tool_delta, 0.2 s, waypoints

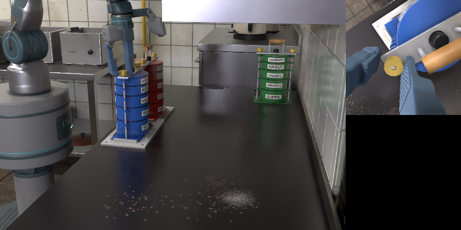R -145 268 1245, 6 100 3, 86 -7 50, 33. Base. Camera 505, 0 32 95, 100 0 0

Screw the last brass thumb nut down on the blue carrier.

R502499500500502475486 B500500500
